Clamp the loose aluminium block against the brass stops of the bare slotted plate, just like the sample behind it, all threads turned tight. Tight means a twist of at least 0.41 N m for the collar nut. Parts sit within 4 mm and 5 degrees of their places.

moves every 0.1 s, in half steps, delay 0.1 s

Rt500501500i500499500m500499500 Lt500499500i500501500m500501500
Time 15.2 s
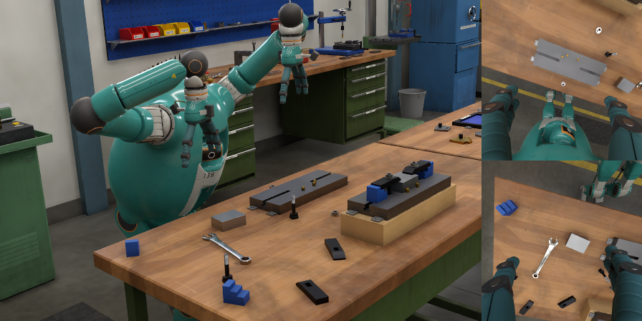C516 R469607641501600500546500589126t500425646i512574647m488574647e400578635 L536586716500600499455499411126t500575645i512426647m488426647e541546789

Rt500509500i500491500m500491500 Lt500491500i500509500m500509500
R500498500t500512500i500488500m500488500 L500498500t500488500i500512500m500512500
Rt500511500i500489500m500489500 Lt500489500i500511500m500511500
Rt500508499i500490499m500490499 Lt500491500i500511500m500511500
Rt500507500i500489500m500489500 Lt500493500i500511500m500511500
Rt500506500i500489500m500489500 Lt500494500i500511500m500511500
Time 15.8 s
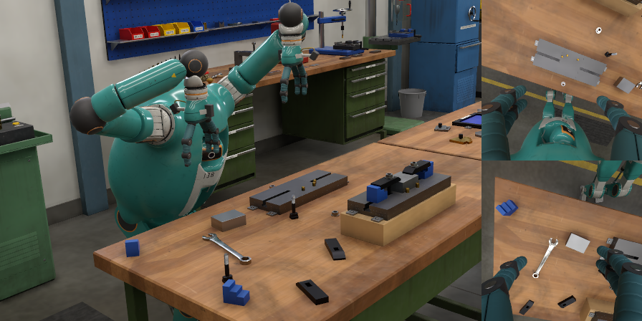C516 R469607641501600500546500589102t500439646i512558647m488558647e400578635 L536585716500600499455499411102t500561646i512441647m488441647e541546789

Rt500506500i500488500m500488500 Lt500494500i500511500m500511500
Rt500507500i500489500m500489500 Lt500494500i500511500m500511500
Rt500508500i500489500m500489500 Lt500493500i500511500m500511500
Rt500508500i500488500m500488500 Lt500492500i500511500m500511500
Rt500508500i500488500m500488500 Lt500491500i500512500m500512500
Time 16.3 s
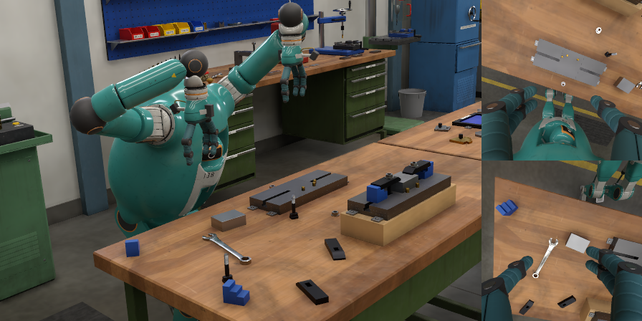C516 R469607641501600500546500589073t500451646i512540647m488540647e400578635 L536585716500600499455499411074t500550646i512459647m488459647e541546789

Rt500509500i500488500m500488500 Lt500491500i500512500m500512500 B503499493
Rt500509500i500488500m500488500 Lt500491500i500512500m500512500 B510496479
Rt500509500i500488500m500488500 Lt500491500i500513500m500513500 B519492461
Rt500512500i500489500m500489500 Lt500489500i500512500m500512500 B527489446
Rt500512500i500494500m500494500 Lt500488500i500506500m500506500 B531487438
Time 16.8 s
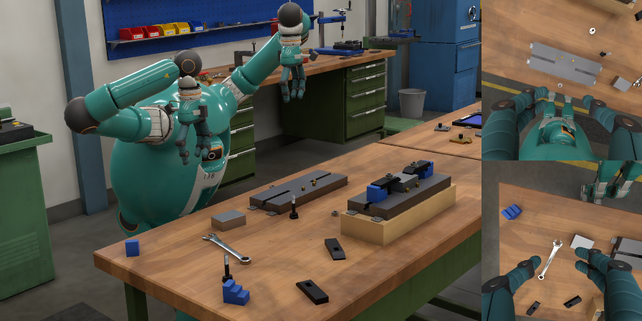C516 R461607633501600500555500584042t500464646i512523647m488523647e391578634 L535585701500600499446499416043t500536646i512477647m488477647e547546772

Rt500512500i500496500m500496500 Lt500487499i500504499m500504499 B531486437
Rt500510499 Lt500489499 B528488444
Rt500514495i500488496m500488496 Lt500486495i500512496m500512496 B522491455
Rt500505500i500499500m500499500 Lt500496500i500501500m500501500 B512495473
Rt500511497i500492497m500492497 Lt500490497i500507498m500507498
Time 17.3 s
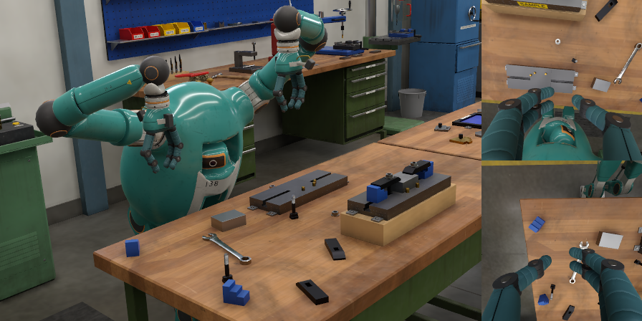C516 R445607619501600500569499572015t500481643i512514645m488514645e376578633 L530586672500600500431500427016t500519643i512486645m488486645e554546741

Rt500498502i500505501m500505501 Lt500503502i500495502m500495502
Ri500504501m500504501 Lt500501501
Lt500504502
Rt500498501i500503501m500503501
hold
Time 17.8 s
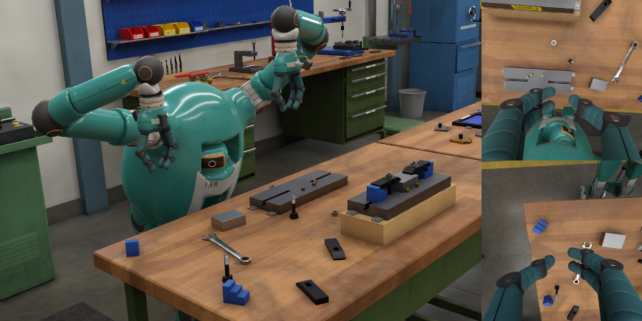C516 R444607620501600500569500572021t500480645i512518646m488518646e376578633 L529585673500600499431499427021t500520645i512482647m488482647e554546741

hold
L516500499500490500500
L540502493500478500500
L573508489500462500500
L601518485500448500500
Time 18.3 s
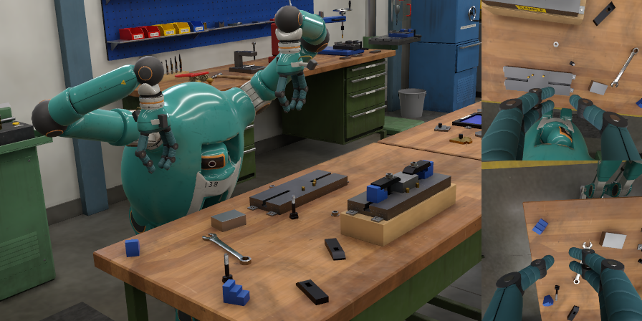C516 R444607620501600500569500572022t500480645i512519646m488519646e376578633 L538586672500600499443500418022t500520645i512481647m488481647e556547742

L619540482500436500500
L623564481500434500500
L625580479500432500500
L625586481500432498500e525542488
L623586481500434498500e519544481
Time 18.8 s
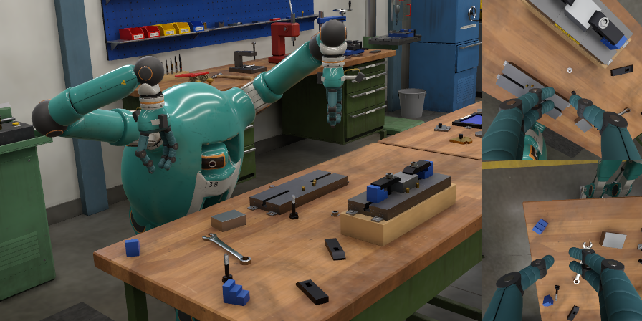C516 R444607620501600500569500572022t500480645i512519646m488519646e376578633 L567601668499600500495500400022t500520645i512481647m488481647e564557741

L611578482500440498500
L585560486500454498500
L553538490500472498500
L524516496498486498500
L506506498
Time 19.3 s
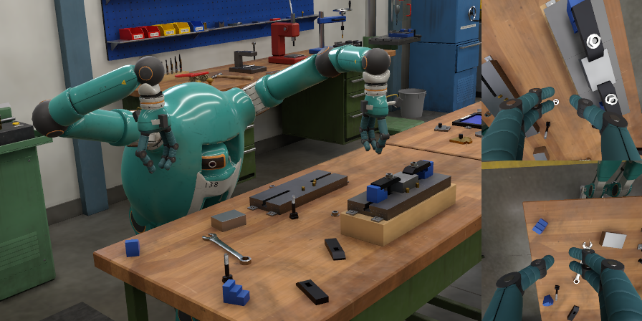C516 R444607620501600500569500572022t500480645i512519646m488519646e376578633 L590617665500600500537500407022t500520645i512481647m488481647e566566735

hold
hold
hold
hold
R500500498
R500500496
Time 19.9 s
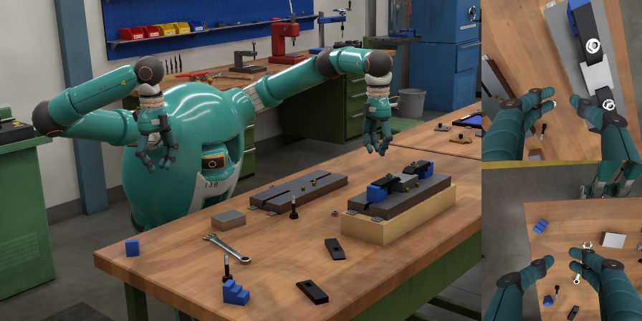C516 R444607620501600500569500572022t500480645i512519646m488519646e376578633 L590617665501600500537499407022t500520645i512481647m488481647e566566735

R498498494500500498500
R497498492
R497498490500500496500
R497498488500500496500
R495498486498502496500
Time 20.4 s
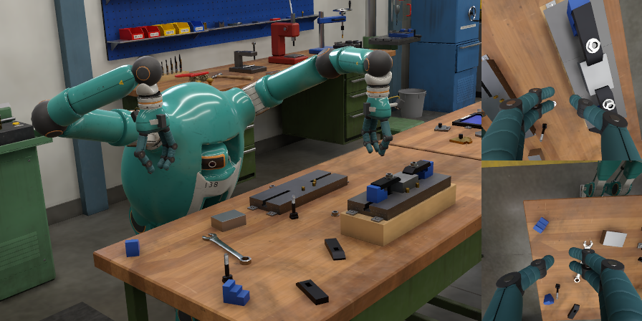C516 R444607618504600500569498572022t500480645i512519646m488519646e375578634 L590617665501600500537499407022t500520645i512481647m488481647e566566735

R495498484498502494500e494510500
R493498482500500494500e492512501
R493498482500500494500e492512501
R493498480500502494500e490510503 L500500500
R494498478499500492500e492514501
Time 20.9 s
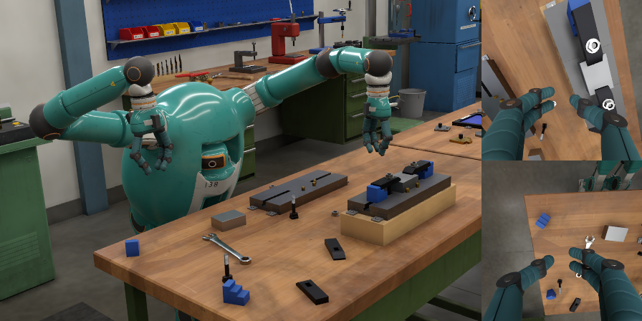C516 R442606613509600499570495572022t500480645i512519647m488519647e373580634 L590617665501600500537499407022t500520645i512481647m488481647e566566735

R492500474499500492500e492514501
R492502472499500492500e492514501
R492502472499500492500e492516501
R494504472499500490500e494520498
R494506470499500490500e494522498
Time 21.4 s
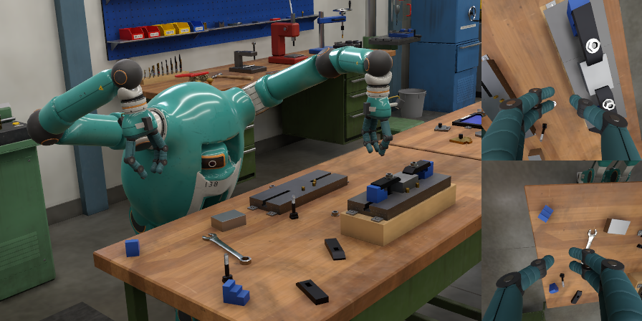C516 R441606606517599499569489572022t500480645i512519647m488519647e371585634 L590617665500600500537500407022t500520645i512481647m488481647e566566735

R494506468499498488500e494520498
R494508468499498488500e496524496
R498510468501498488500e501524492
R500514468501498490500e503528490
R502514468499496490500e505528490
